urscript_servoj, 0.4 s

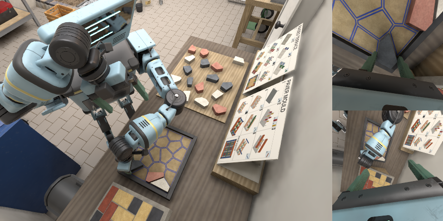R joints 157 8 -77 61 -62 102 -89, 471 12 495, 19 31 -93, 39 85 36, 110. L joints 109 2 -85 82 -98 93 133, 478 -64 55, 1 0 -100, 80 -60 1, 56. Torso joints 413. Base. Camera 807 -50 927, -48 28 -83, 52 86 -1
servoj([2.7387, 0.1480, -1.3443, 1.0660, -1.0786, 1.7752, -1.5578]) # right
rq_move(0) # right
servoj([1.9061, 0.0342, -1.4896, 1.4353, -1.7045, 1.6281, 2.3244]) # left
rq_move(124) # left
set_torso([0.413])
set_base([0.000, 0.000, 0.0000])

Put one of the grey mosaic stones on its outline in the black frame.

servoj([1.9061, 0.0296, -1.4890, 1.4243, -1.6988, 1.6335, 2.3184]) # left
rq_move(90) # left
set_base([0.000, 0.000, 0.0002])
